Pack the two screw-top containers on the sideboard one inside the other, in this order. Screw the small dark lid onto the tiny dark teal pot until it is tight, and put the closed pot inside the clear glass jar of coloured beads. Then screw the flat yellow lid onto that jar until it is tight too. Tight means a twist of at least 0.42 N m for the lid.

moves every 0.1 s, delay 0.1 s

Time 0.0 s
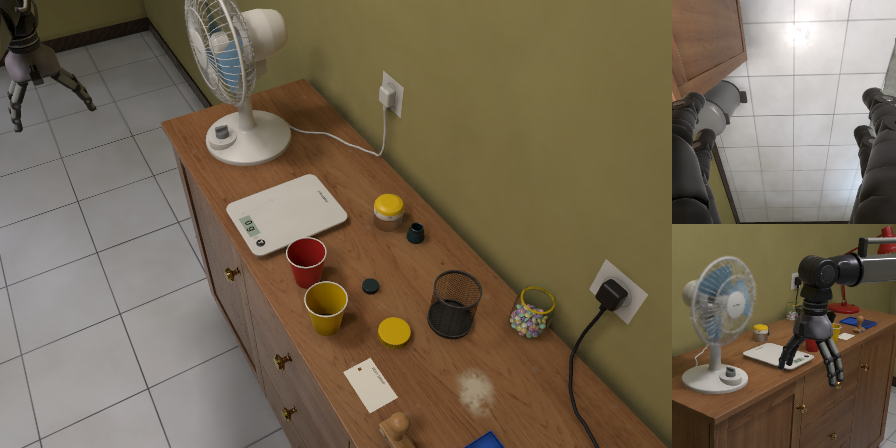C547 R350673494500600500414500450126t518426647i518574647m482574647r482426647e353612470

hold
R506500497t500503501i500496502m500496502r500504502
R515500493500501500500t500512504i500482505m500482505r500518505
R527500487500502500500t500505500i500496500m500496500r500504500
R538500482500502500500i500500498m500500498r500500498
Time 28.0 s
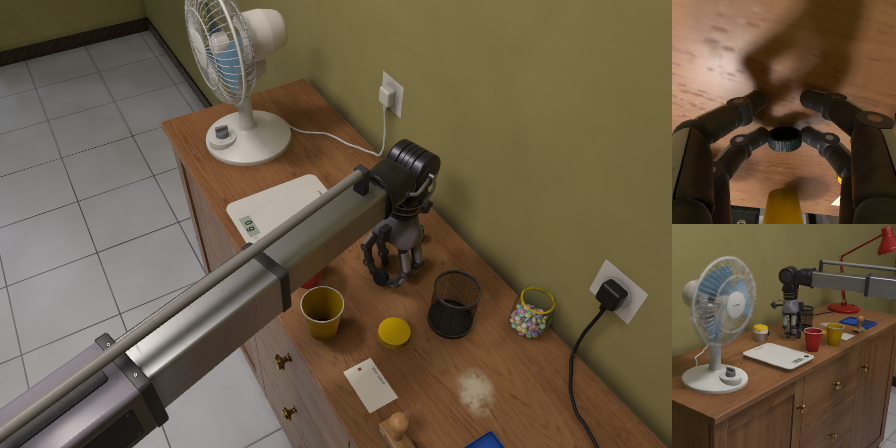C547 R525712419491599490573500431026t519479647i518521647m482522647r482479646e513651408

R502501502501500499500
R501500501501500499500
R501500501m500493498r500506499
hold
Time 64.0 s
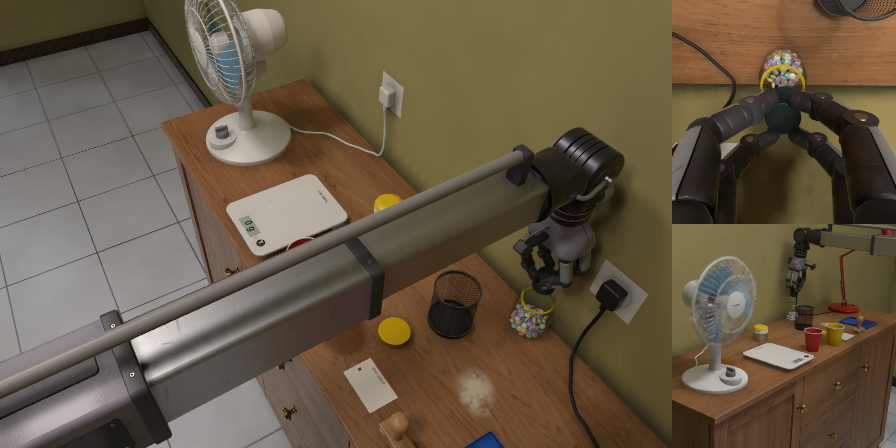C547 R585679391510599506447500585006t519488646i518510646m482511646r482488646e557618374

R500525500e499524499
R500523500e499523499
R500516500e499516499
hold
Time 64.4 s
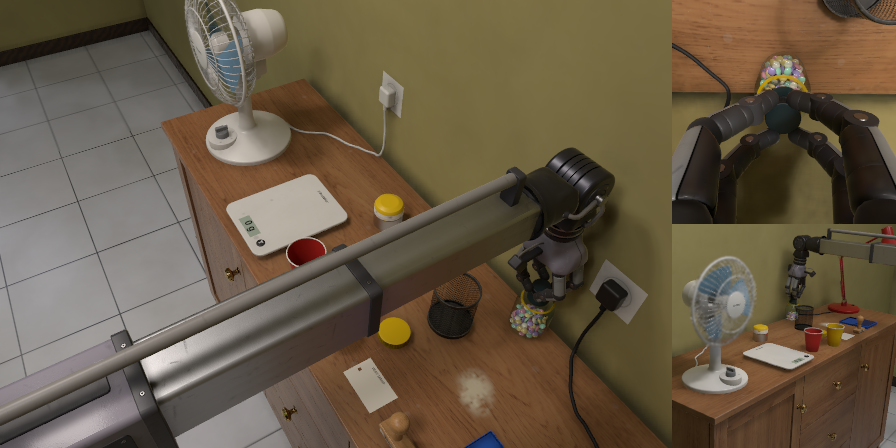C547 R585688391510599506447500585006t519488646i518510646m482511646r482488646e557627374

hold
hold
hold
Rt499505498m500492497
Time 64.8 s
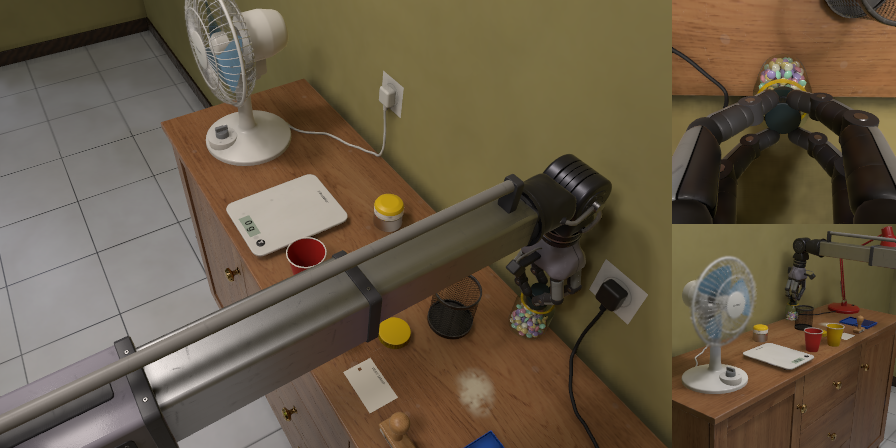C547 R585689391510599506447500585006t519488646i518510646m482511646r482488646e557627374

Rt499501499i500497498m500496498r500504498
Rt499490500i500510500m500509500r500491500
Rt500480501i500522501m500521501r500480501
Rt500479501i500523502m500523501r500478501
Rt500486500i500517500
Ri500508500r500492500
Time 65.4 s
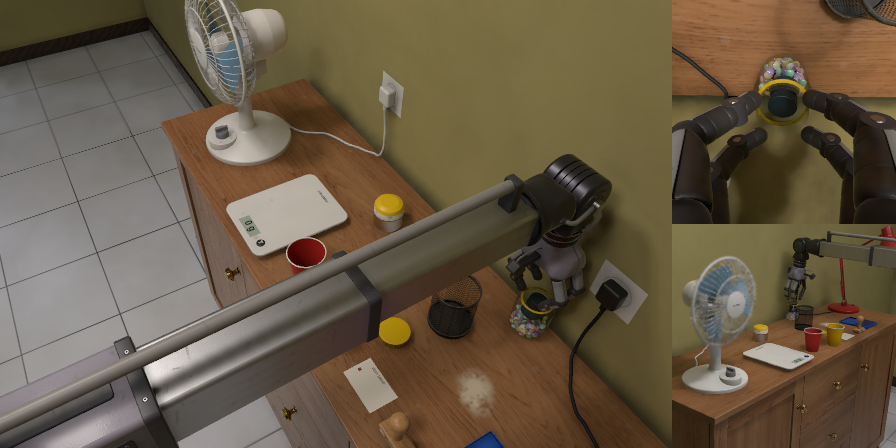C547 R585689391510599506447500585046t518468647i518530647m482530647r482469647e557627374

hold
Rm500501500
hold
hold
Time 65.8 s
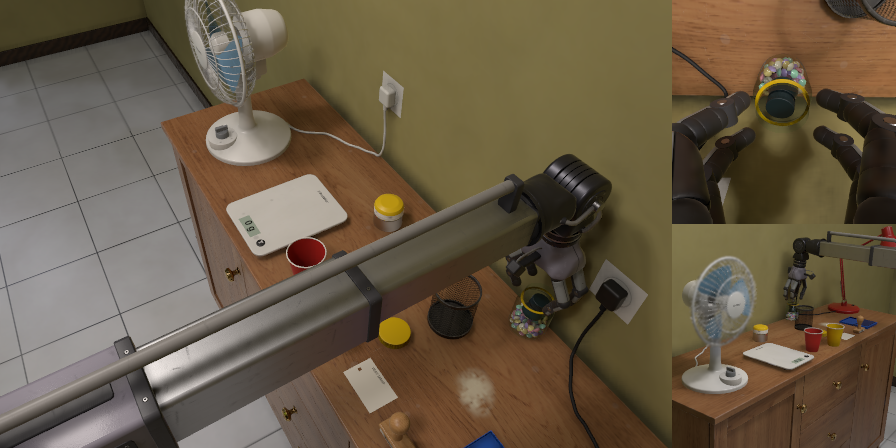C547 R585689391510599506447500585054t518465647i518535647m482535647r482465647e557627374

hold
hold
hold
hold
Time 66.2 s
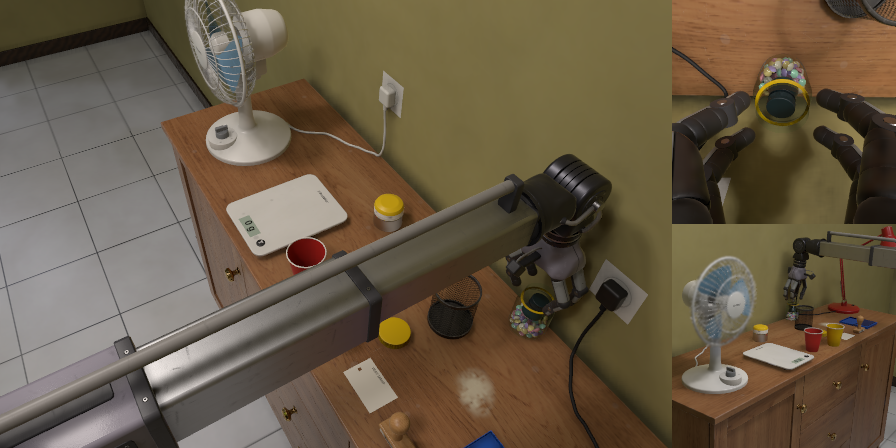C547 R585689391510599506447500585054t518465647i518535647m482535647r482465647e557627374

hold
hold
hold
hold
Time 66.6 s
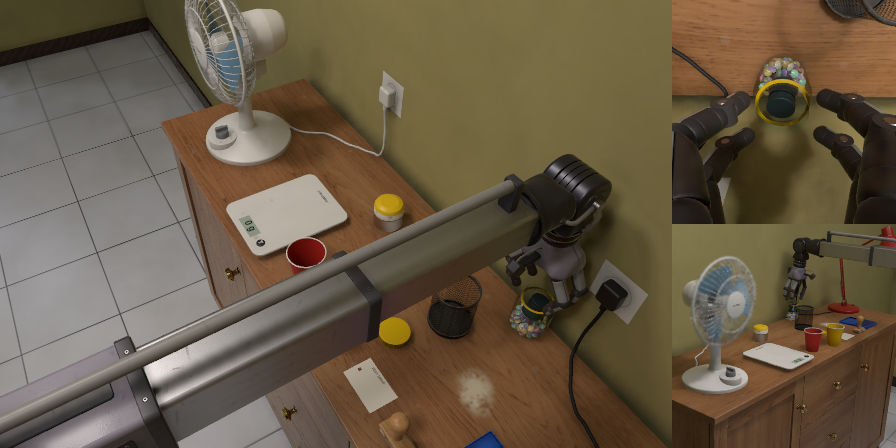C547 R585689391510599506447500585054t518465647i518535647m482535647r482465647e557627374

hold
hold
hold
hold
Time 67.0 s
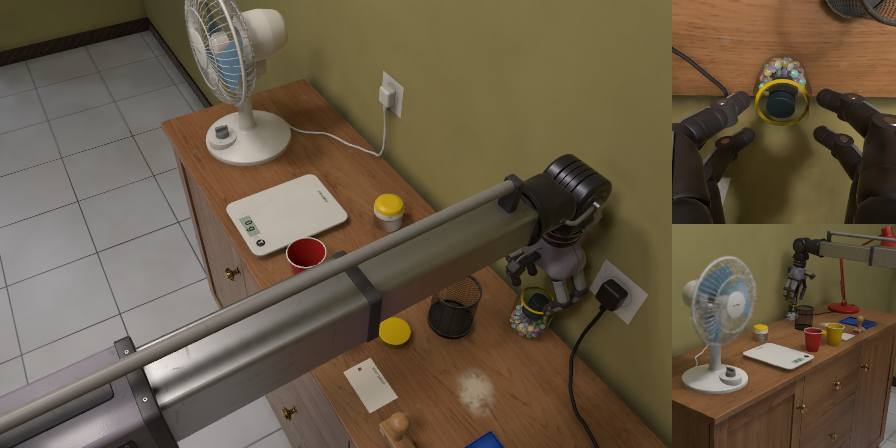C547 R585689391510599506447500585054t518465647i518535647m482535647r482465647e557627374

hold
hold
hold
hold
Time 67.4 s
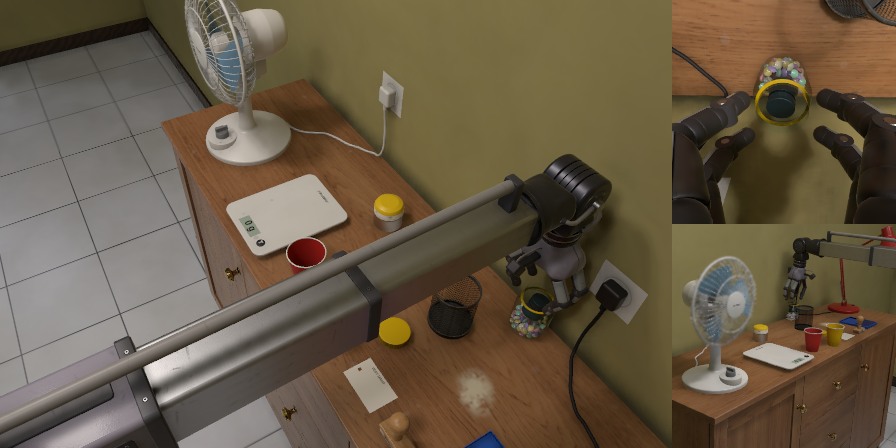C547 R585689391510599506447500585054t518465647i518535647m482535647r482465647e557627374

hold
hold
hold
hold
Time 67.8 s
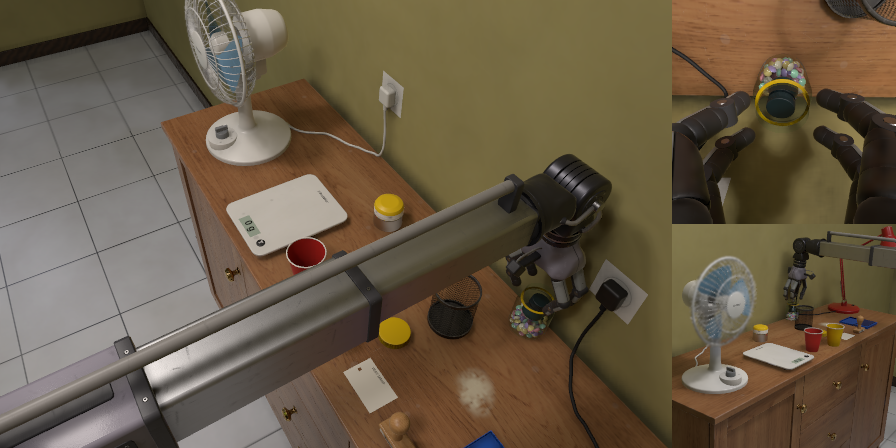C547 R585689391510599506447500585054t518465647i518535647m482535647r482465647e557627374

hold
hold
hold
hold
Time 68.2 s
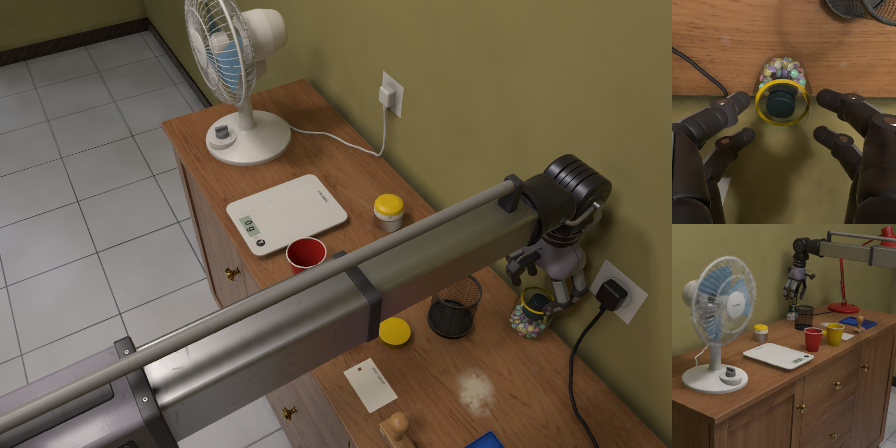C547 R585689391510599506447500585054t518465647i518535647m482535647r482465647e557627374

hold
hold
hold
hold
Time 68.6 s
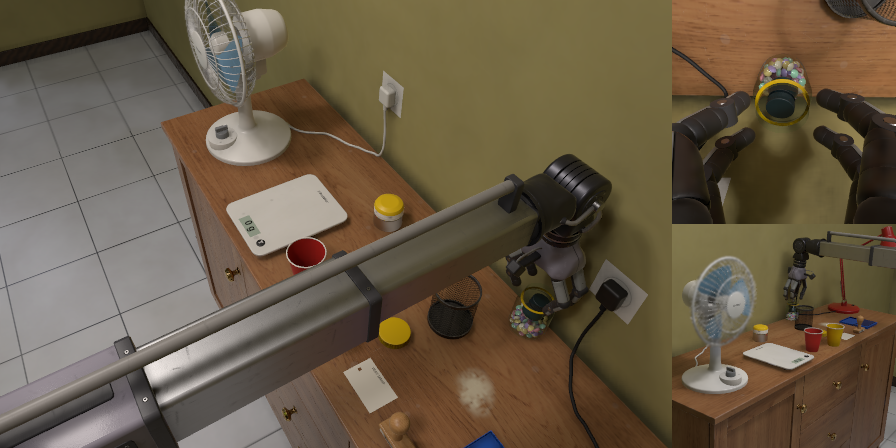C547 R585689391510599506447500585054t518465647i518535647m482535647r482465647e557627374

hold
hold
hold
hold
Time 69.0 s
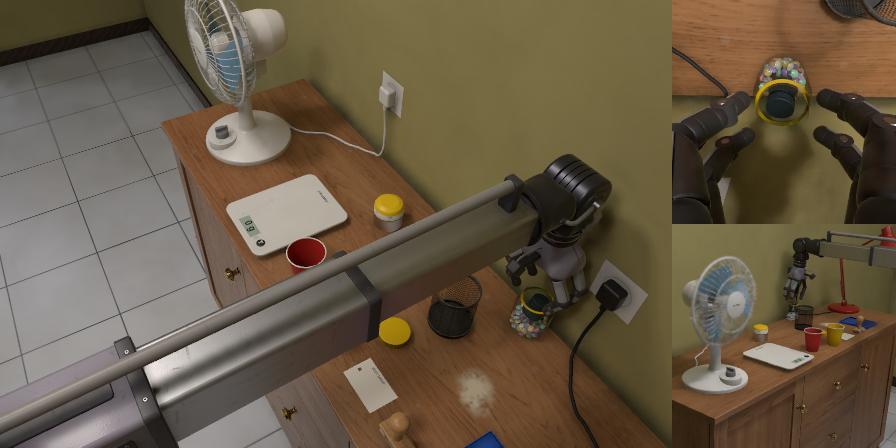C547 R585689391510599506447500585054t518465647i518535647m482535647r482465647e557627374

hold
hold
hold
R500503500
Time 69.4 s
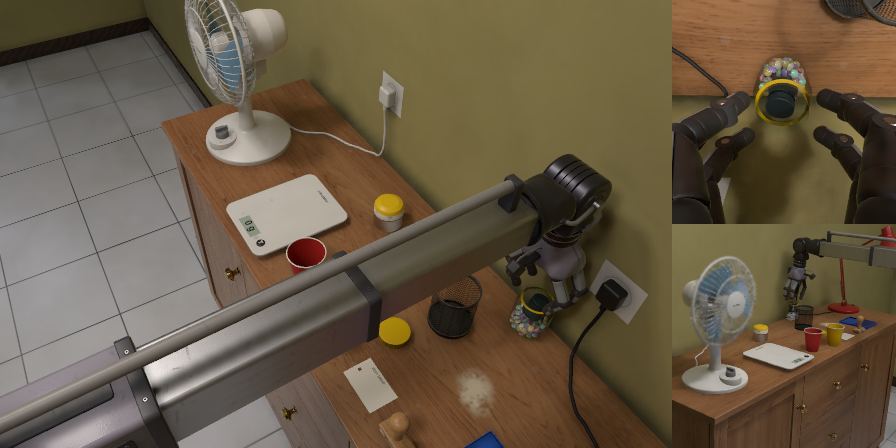C547 R585689391510599506447500585054t518465647i518535647m482535647r482465647e557627374

R500508500e499508499
R500512500e499512499
R500511500e499511499
R500506500
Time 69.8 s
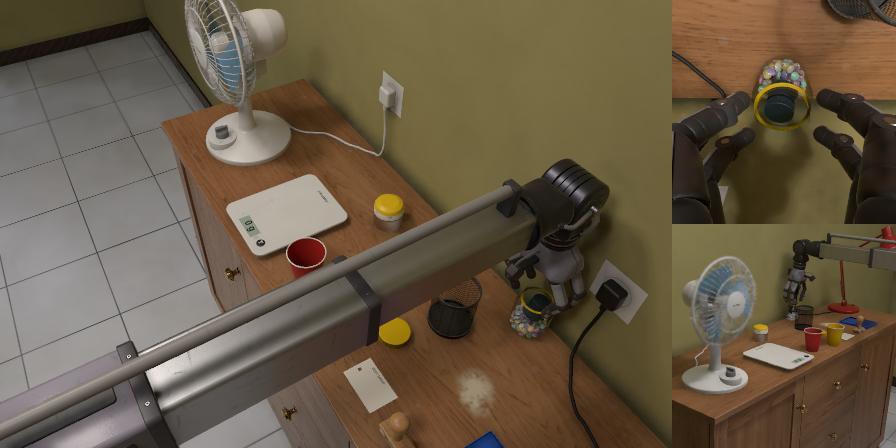C547 R585692391510599506447500585054t518465647i518535647m482535647r482465647e557631374

hold
hold
hold
Rt500502500i500498500m500498500r500502500
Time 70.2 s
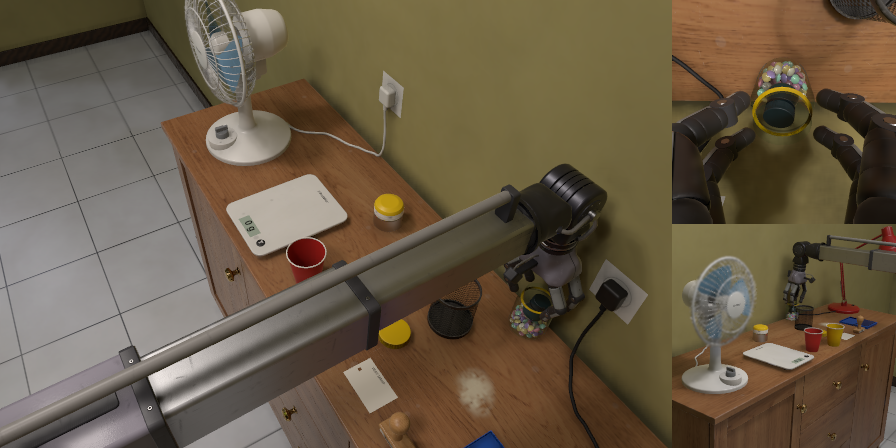C547 R585693391510599506447500585054t518465647i518535647m482535647r482465647e557632374

Rt500508500i500492500m500492500r500508500
Rt500502500i500498500m500498500r500502500
Rt500505499i500491498m500491498r500509498
Rt500503500i500497500m500496500r500501500
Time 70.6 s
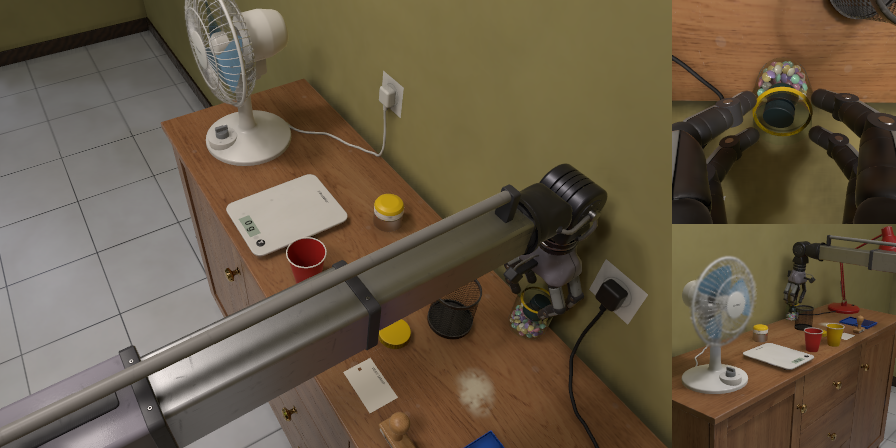C547 R585693391510599506447500585044t518469646i518530646m482530647r482469646e557632374

Rt500505500i500495500m500495500
Rt500504501i500497501m500501501r500499501
Rt500502499i500497499m500496499r500505499
Rt500506498i500490497m500489497r500513497
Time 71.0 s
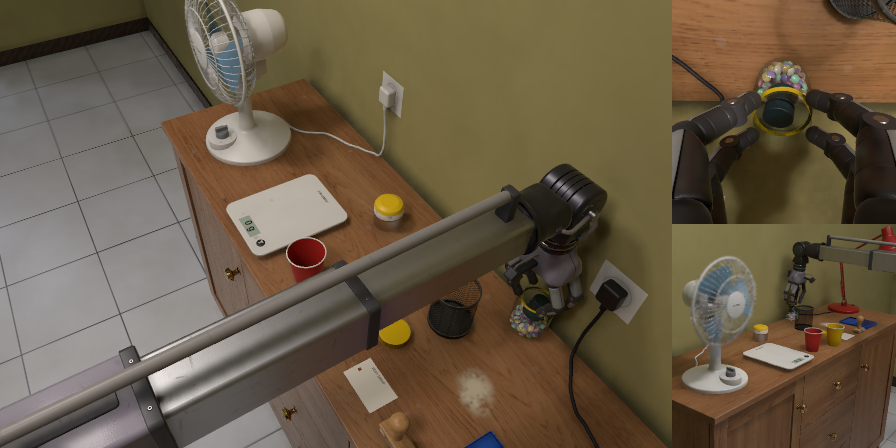C547 R585693391510599506447500585034t518474647i518525646m482528647r482469647e557632374

Rt500508497i500488496m500485496r500516496
hold
Ri500492498r500513497
Rt500505499
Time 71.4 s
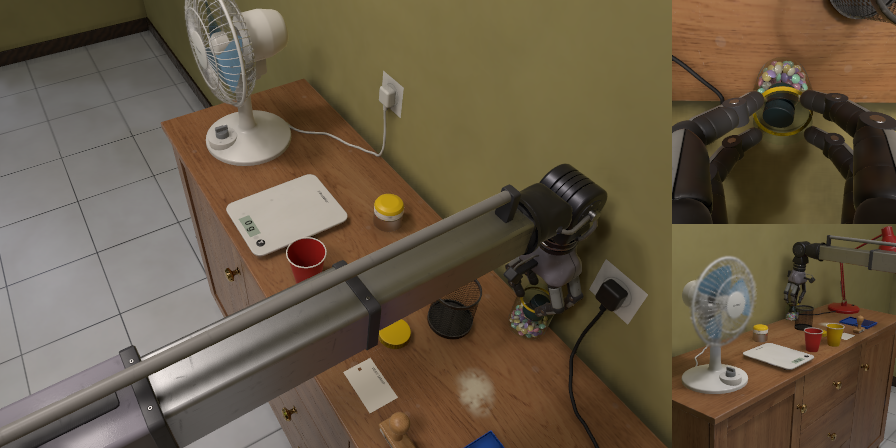C547 R585693391510599506447500585028t519477645i518521645m482526646r482471646e557632374

hold
hold
hold
hold
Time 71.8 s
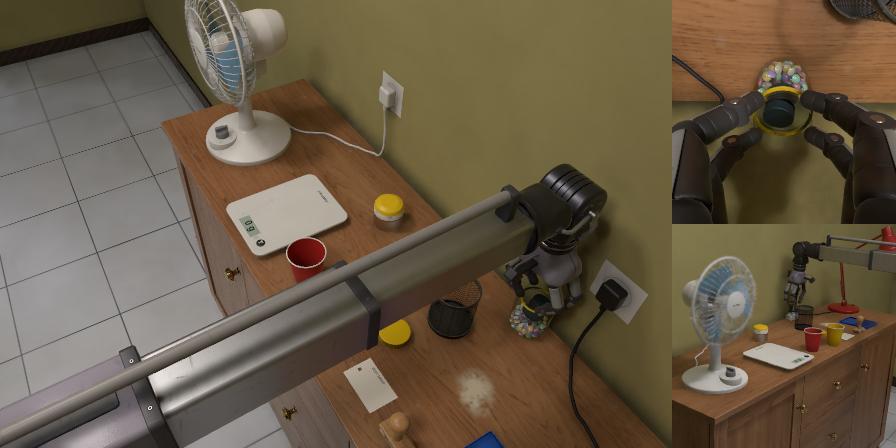C547 R585693391510599506447500585028t519476646i518521645m482526646r482471646e557632374

hold
hold
hold
hold
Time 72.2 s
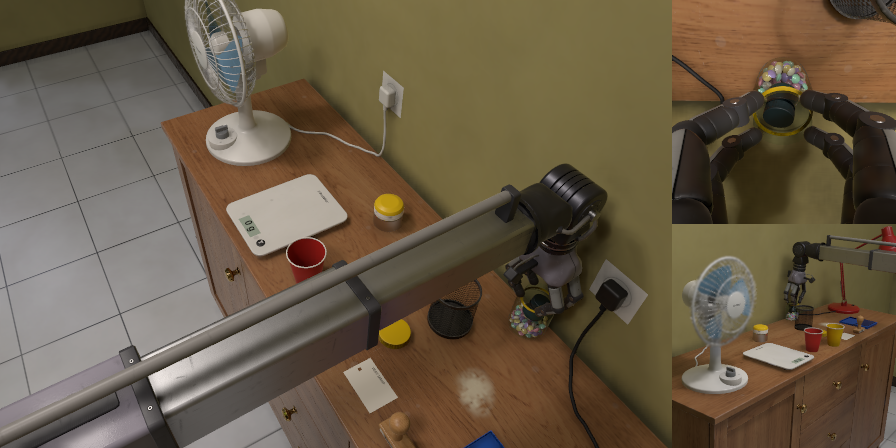C547 R585693391510599506447500585028t519476646i518521645m482526646r482471646e557632374

hold
hold
hold
hold
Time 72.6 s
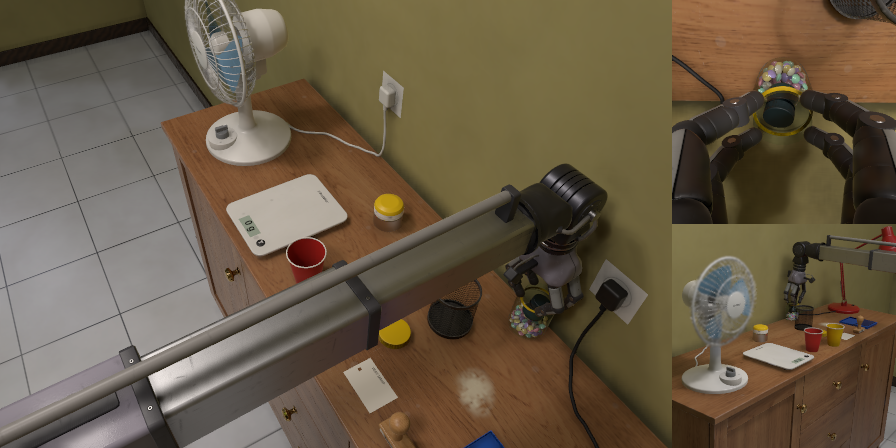C547 R585693391510599506447500585028t519476646i518521645m482526646r482471646e557632374

hold
hold
R499500499
R497500498
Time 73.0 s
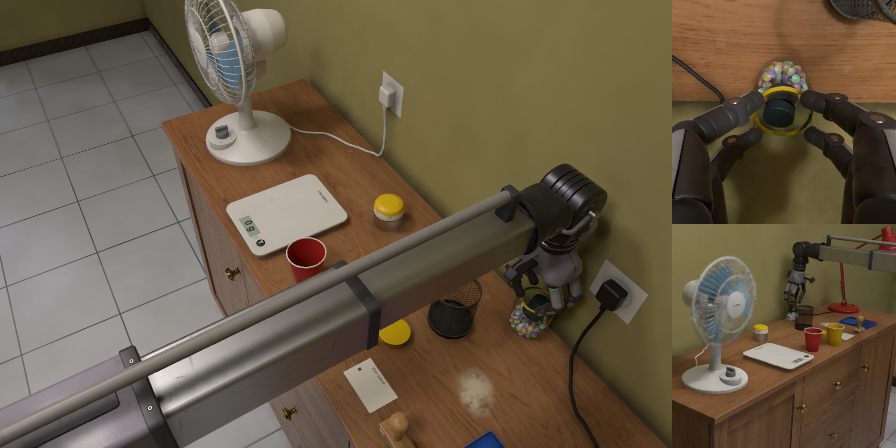C547 R585693391510599506447500585028t519476646i518521645m482526646r482471646e557632374

R494500496
R492500495
R489500494
R489500494
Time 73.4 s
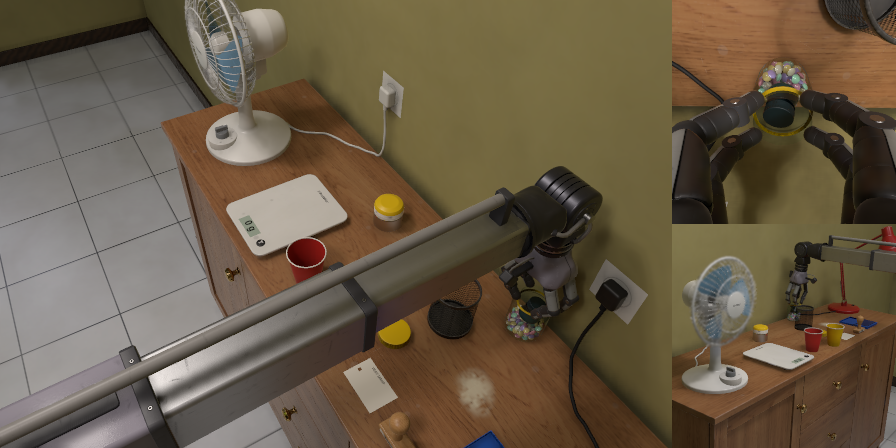C547 R582693389510599506447500585028t519477646i518521645m482526646r482471646e554632372

R487500493i500492497m500486496r500515496
R487501493500500500500t500507498i500490497m500484495r500517496
R489500493t499505499i500493498m500487496r500514497
R490500494t499506498i500491497m500485496r500516496
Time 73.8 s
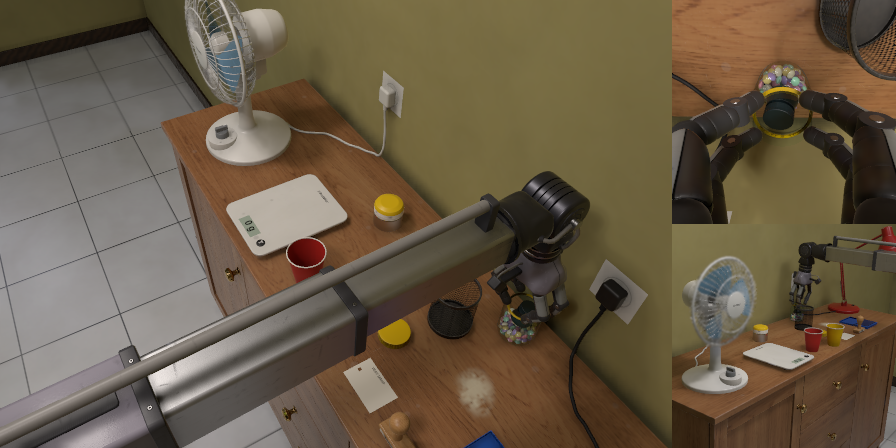C547 R577693386511599506447500585027t519477646i518521645m482525646r482471646e549632369

R494500496t499504499i500493498m500487497r500514497
R496500498t500505498i500492497m501486496r501515496
R498500499t500507498i500490497m500484496r501517496
Rt500505498i501493498m501487496r501514496
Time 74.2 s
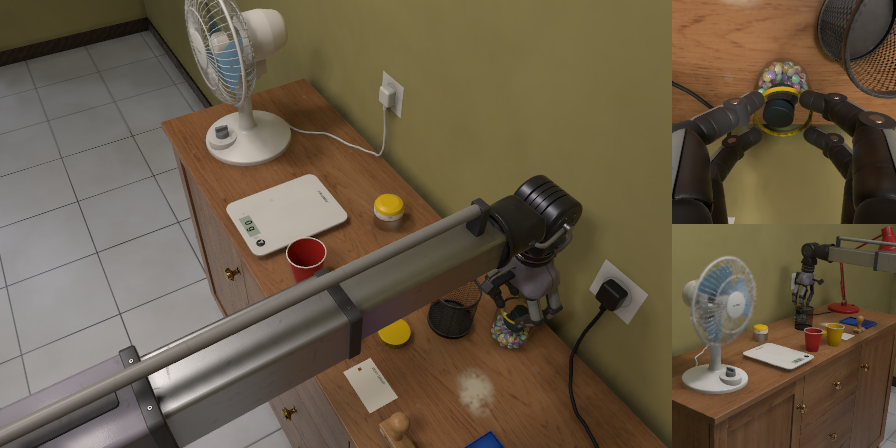C547 R575693385510599506447500585027t519477646i518520645m482525646r482471646e547632368

hold
R500500500
hold
hold
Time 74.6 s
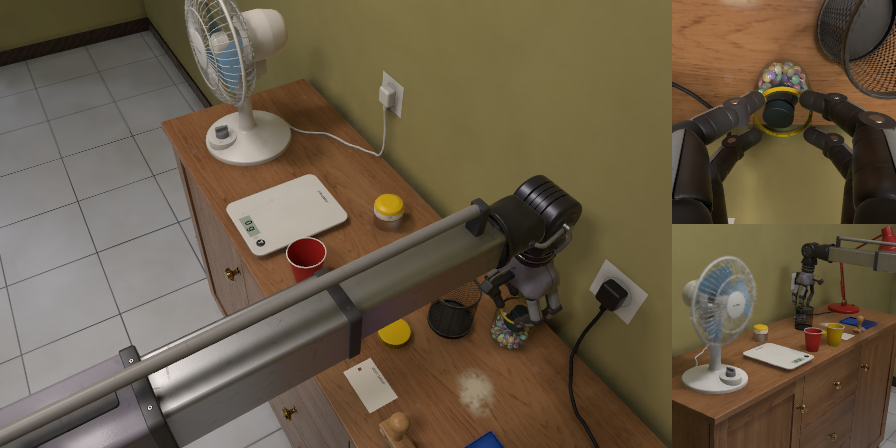C547 R575693385510599506447500585027t519477645i518521645m482526646r482471646e547632368

hold
hold
hold
hold
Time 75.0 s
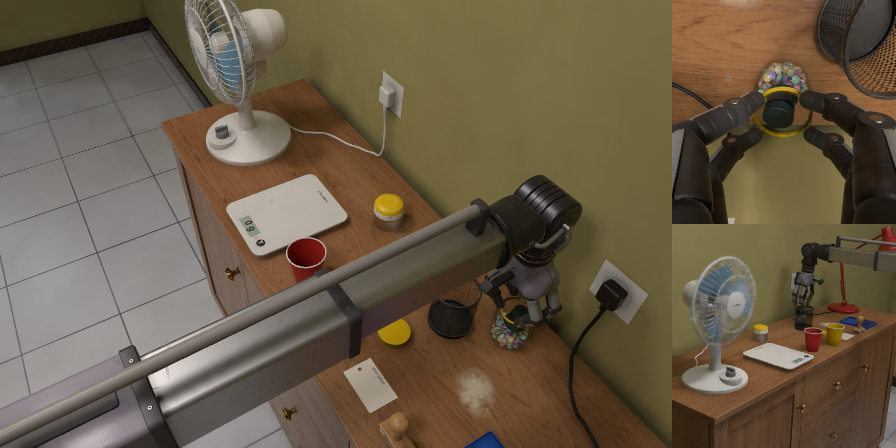C547 R575693385510599506447500585027t519477645i518521645m482526646r482471646e547632368

Rt499504499i501493498r501513497
Rt500502500i500497499m500494499r500506499
Rt500499500i500501500m500500501r500500501
Rm500501500r500499500
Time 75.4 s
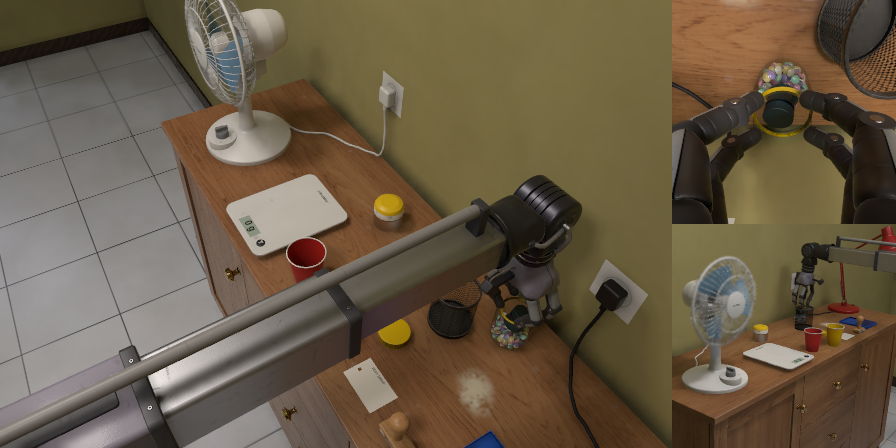C547 R575693385510599506447500585029t519476646i518521645m482526647r482470647e547632368

Rt500498500i500502500m500502500r500499500
Rt500498500i500502500m500502499r500498499
Rt500496500i500503500m500503500r500497500
Rt500493501i500509501m500506500r500494500
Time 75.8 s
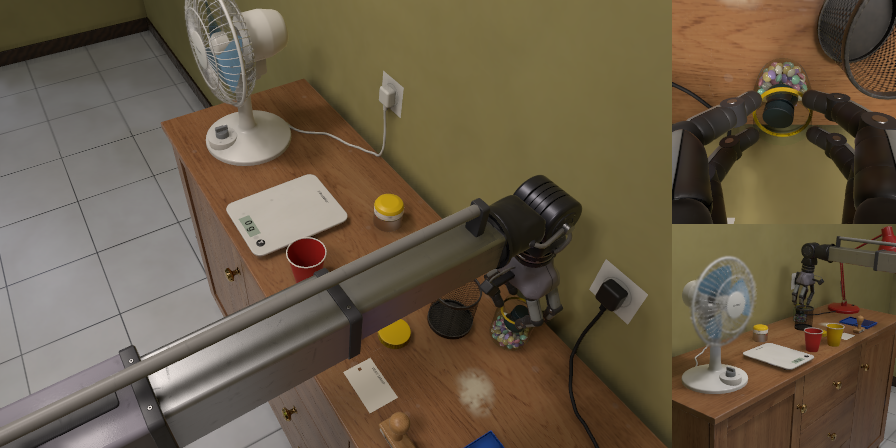C547 R575693385510599506447500585034t519473646i518524645m482529646r482468647e547632368

Rt500493501i500509501m500505500r500494500
Ri500508501r500497500
Rr500501500
Rr500503500
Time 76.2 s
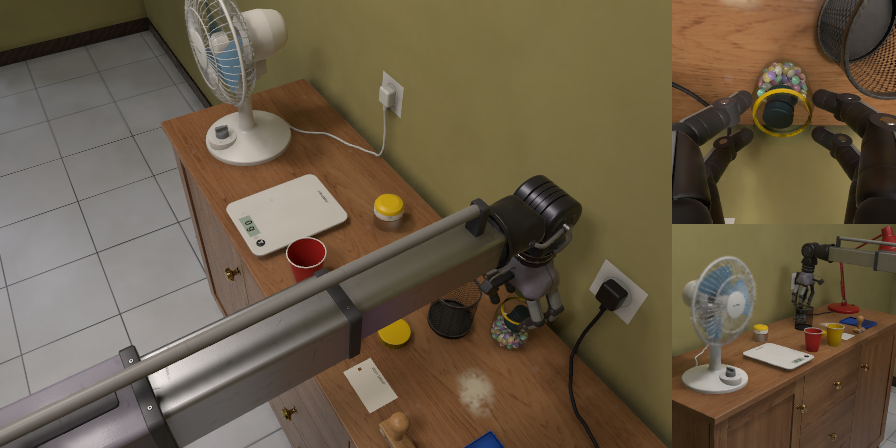C547 R575693385510599506447500585050t519467647i518533646m482534646r482463647e547632368

hold
Ri500501500
hold
hold
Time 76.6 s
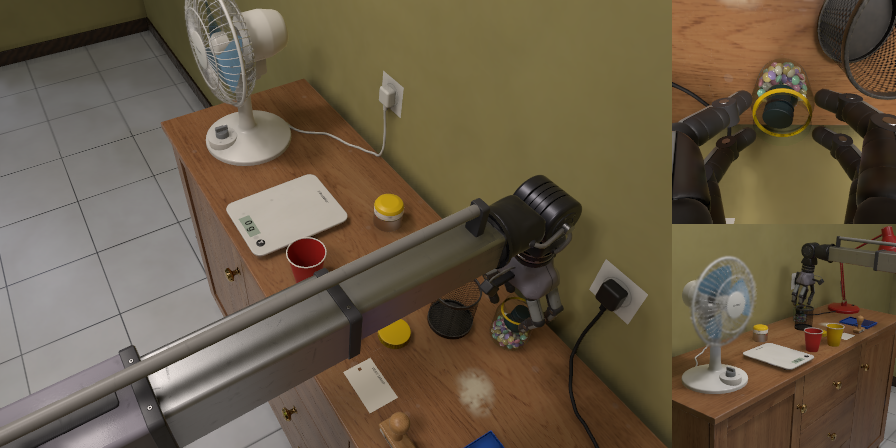C547 R575693385510599506447500585051t519467647i518533646m482534646r482466647e547632368

hold
R500498500
R500492500e500493500
R500484500e500484500
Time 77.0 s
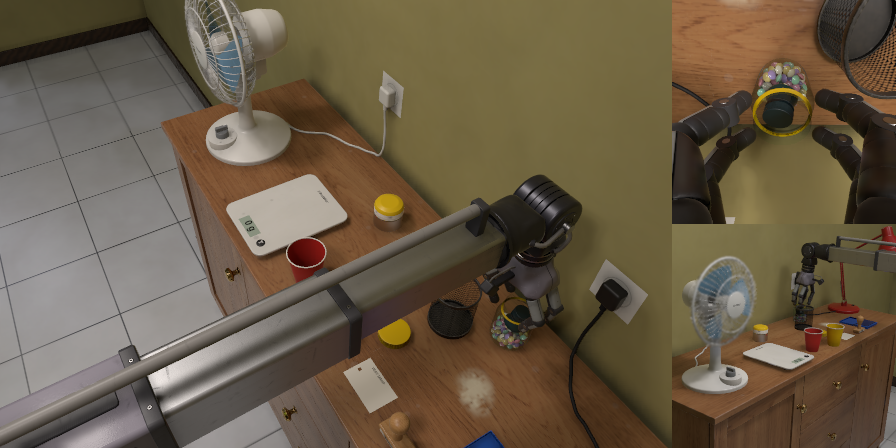C547 R575692385510599506447500585051t519467647i518534646m482534646r482466647e547631368

R500478500e500479500
R500477500e500477500
R500481500e500481500
R500490500e500491500
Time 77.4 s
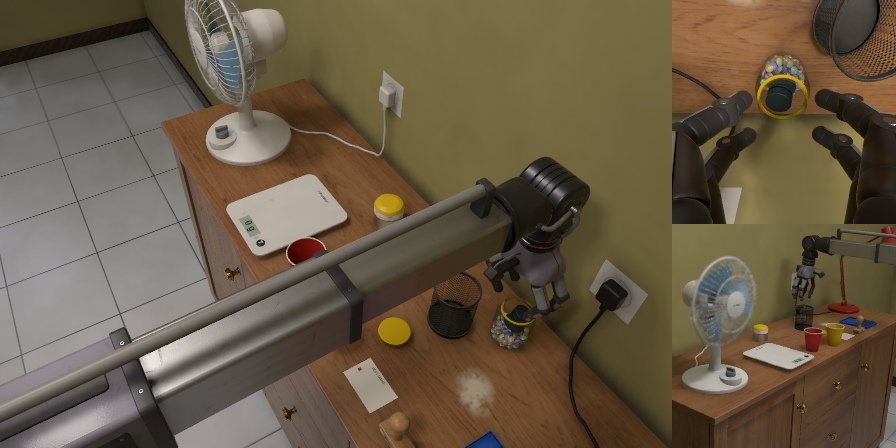C547 R575683385510599506447500585051t519467647i518534646m482534646r482466647e547622368

hold
R500501500
hold
hold
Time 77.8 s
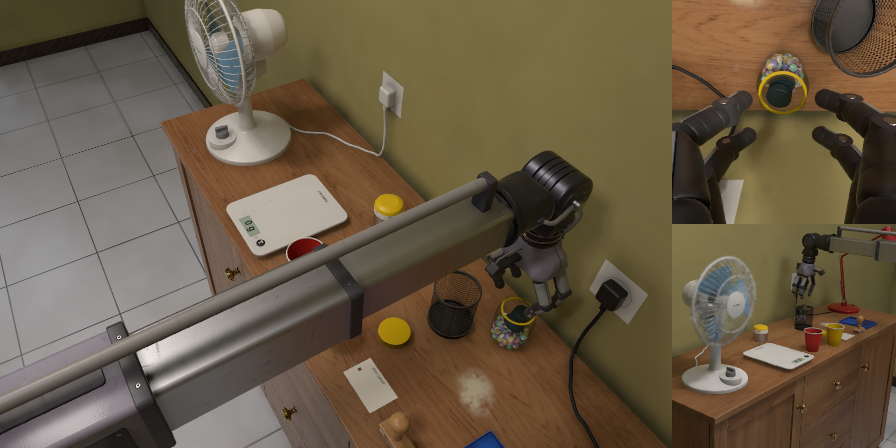C547 R575682385510599506447500585051t519467647i518534646m482534646r482466647e547621368

hold
hold
hold
R491501501500499500500t500499500i500501500m500501500r500499500
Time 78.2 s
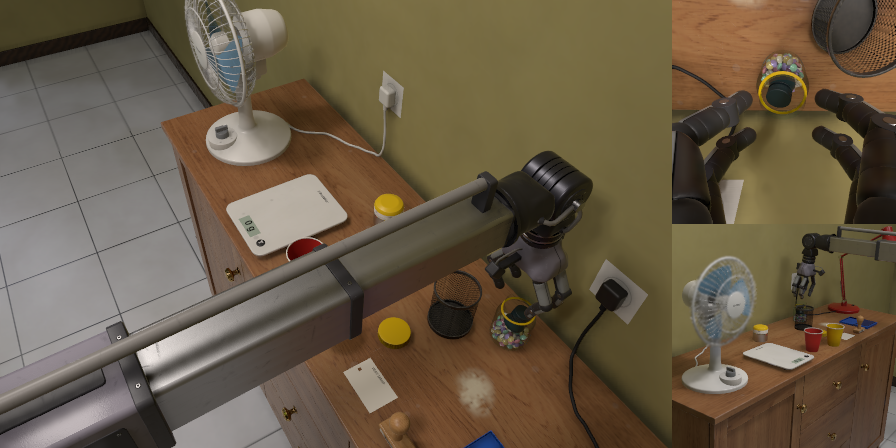C547 R575682385510599506447500585051t519467647i518534646m482534646r482466647e547621368

R480501502499498501500t500493500i500507500m500507500r500494500
R467500503499497502500t500492500i500508500m500508500r500492500
R458500504498496503500
R451500503498496503500
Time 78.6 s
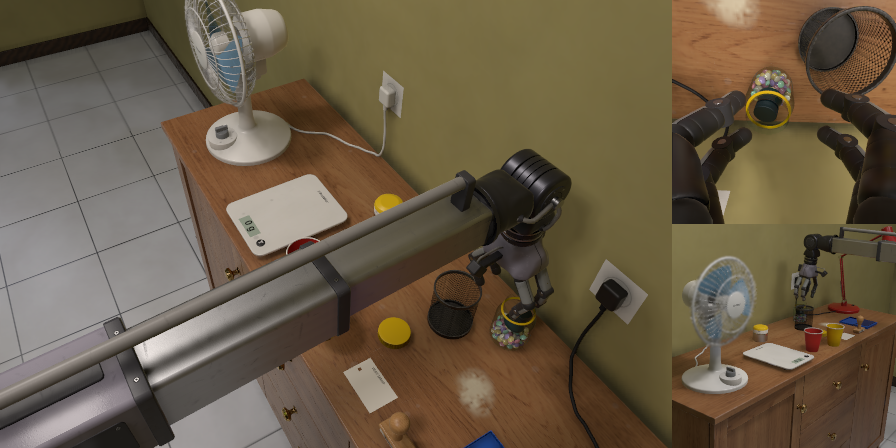C547 R563683386508600505443500582065t519459647i518540646m482540646r482459647e537621369

R449501502498496503500
R449501500498495503500
R449501499498495503500
R451501498498495503500
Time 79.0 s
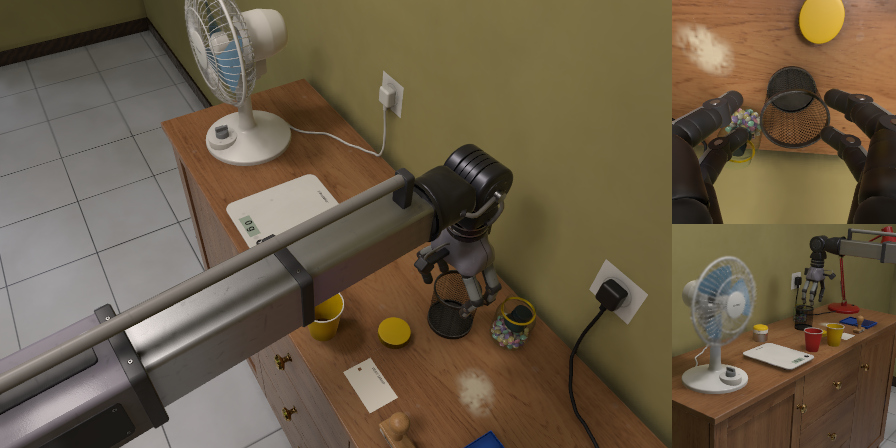C547 R542683387504600503438500578066t519459647i518541646m482541646r482458647e519621370

R454500497498496503500
R462500497498496503500
R474500498
R485501499
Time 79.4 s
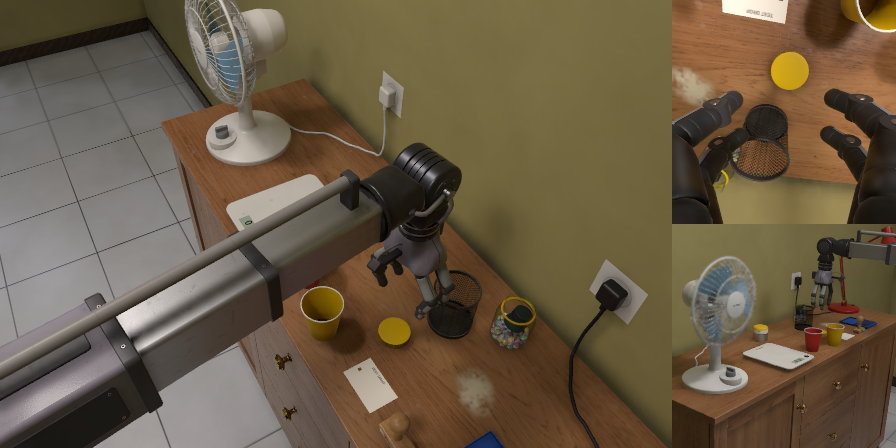C547 R526683386501600500434500575067t519459647i518541646m482541646r482458647e506621370

hold
hold
hold
hold
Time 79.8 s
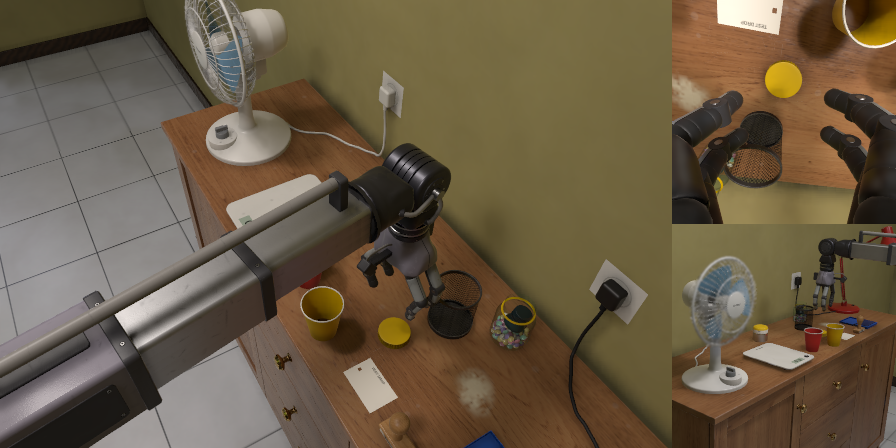C547 R525683386500600500434500575067t519459647i518541646m482541646r482458647e505622369

hold
hold
R500502500
R500507500e501507500
R500515500e501515500
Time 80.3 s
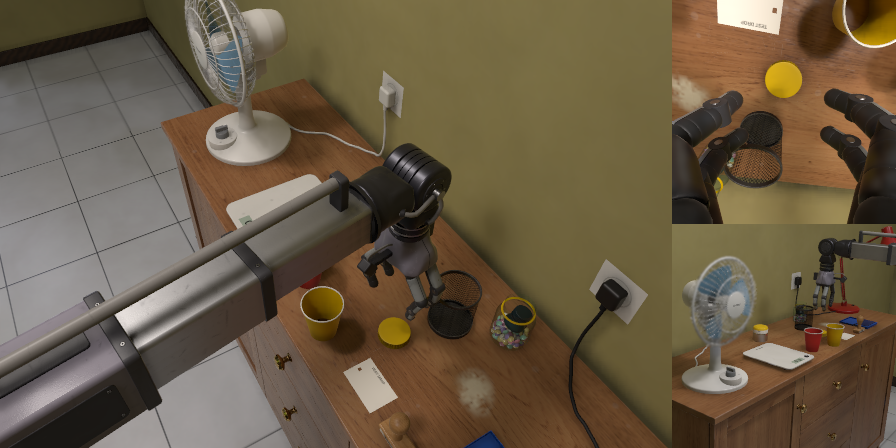C547 R525684385500600500434500575067t519459647i518541646m482541646r482458647e505623369

R500523500e501521501
R500529500e501524501
R500530500e501524501
R500530500e501524501
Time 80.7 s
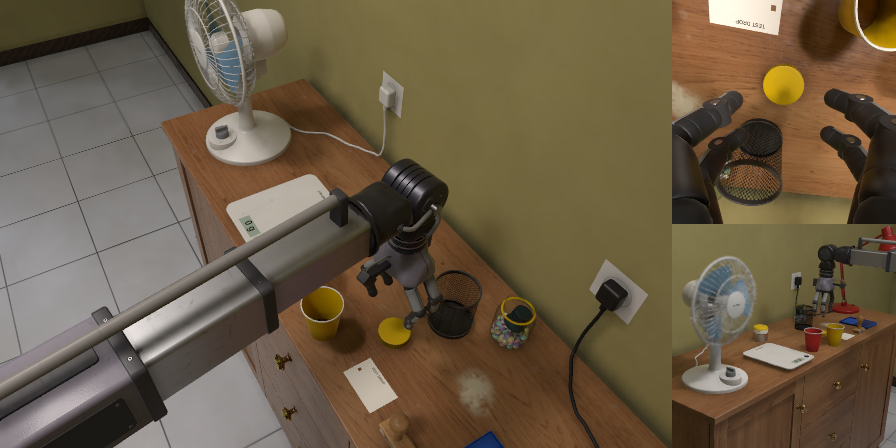C547 R525692385500600500434500575067t519459647i518541646m482541646r482458647e505632369

R500530500e501524501
R500530500e501524501
R500529500e501523501
R500530500e501523501
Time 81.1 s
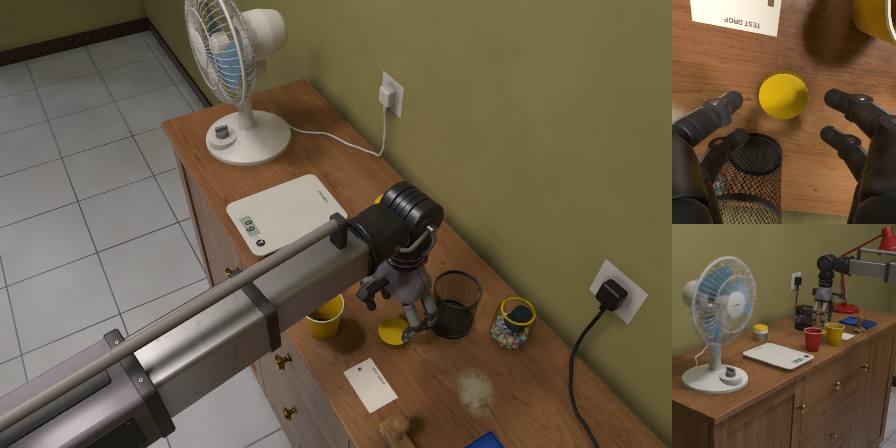C547 R525702385500600500434500575067t519459647i518541646m482541646r482458647e505642369

R500528500e501523501
R500523500e501523500
R500514500e501514501
hold
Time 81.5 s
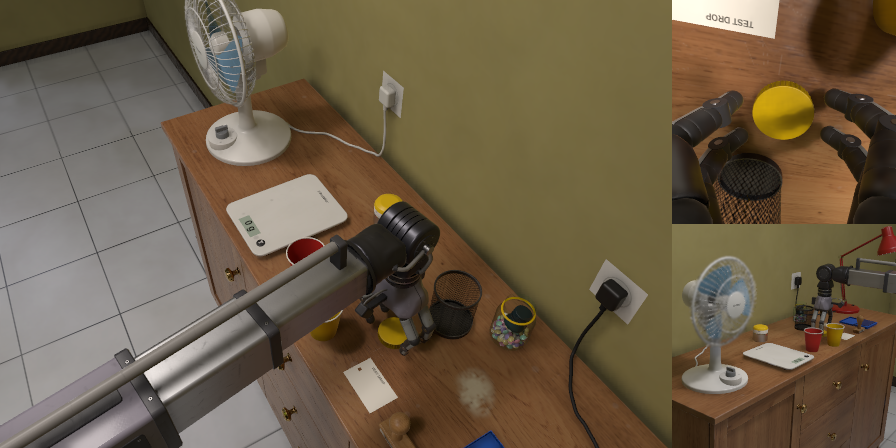C547 R525712385500600500434500575067t519459647i518541646m482541646r482458647e505651369

R500499500
hold
hold
hold
hold
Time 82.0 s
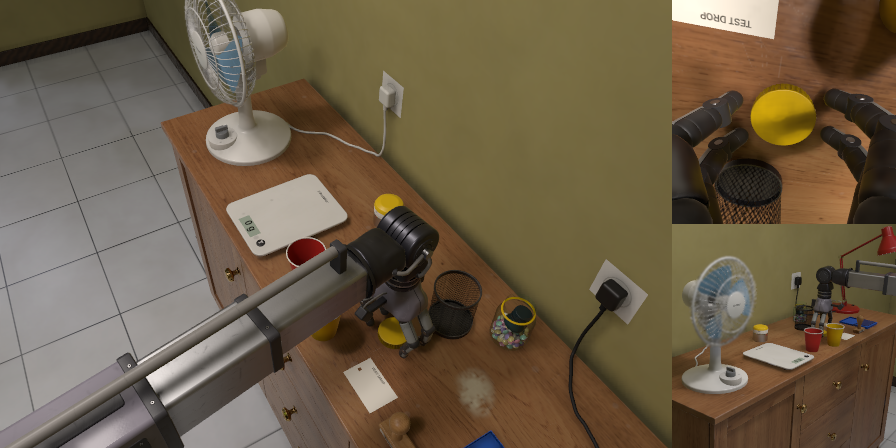C547 R525712385500600500434500575067t519459647i518541646m482541646r482458647e505650369

hold
Rt500502500i500498500m500498500r500502500
Rt500507500i500493500m500493500r500507500
Rt500512500i500488500m500488500r500512500
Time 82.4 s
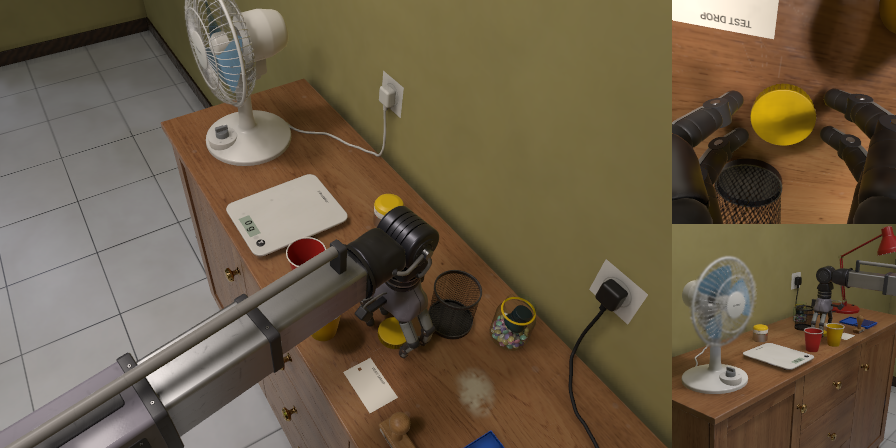C547 R525712385500600500434500575062t519461647i518540646m482540646r482460647e505650369

Rt500512500i500488500m500488500r500512500
Rt500503500i500496500m500496500r500504500
Rt500501500m500499500r500501500
Rt500501500i500499500m500499500r500501500
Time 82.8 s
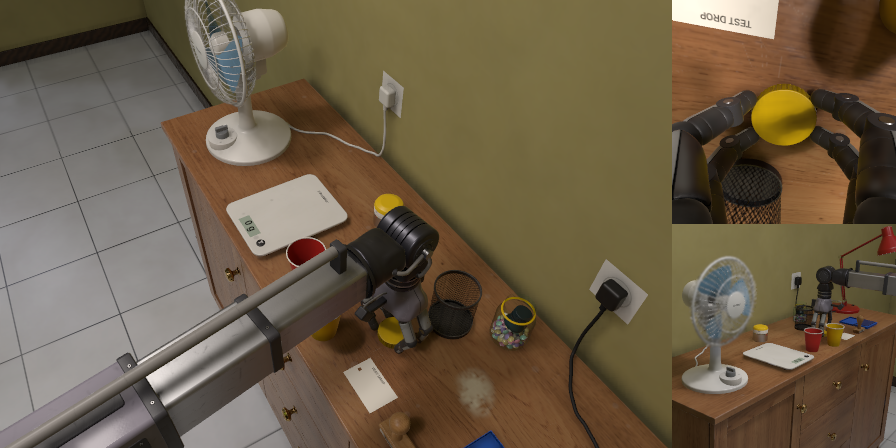C547 R525712385500600500434500575045t519469647i518531646m482531647r482468647e505650369

Rt500506499i500493499m500493499r500507499
Rt500509498i500488498m500488498r500513498
Rt500510497i500486496m500485496r500515496
Ri500487497
